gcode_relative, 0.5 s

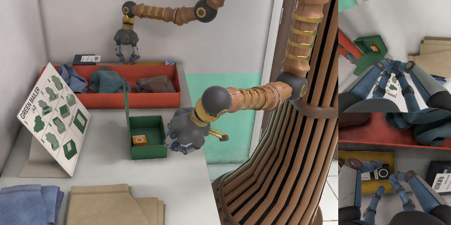R 697 -541 68, 15 6 -99, 73 -67 7, 44, tips 0 -60 179, 0 -8 168, -7 3 170, -60 0 179. L 517 397 198, 36 -42 -83, -45 70 -55, 0, tips 0 7 179, 11 -1 181, 3 -12 181, -7 -4 179. Base. Camera 628 1433 976, -8 -84 -53, -100 8 2

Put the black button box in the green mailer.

T1 G91 G1 X1.0 Y0.1 Z-21.4 A0.0 B0.1 C-0.5 S28.8
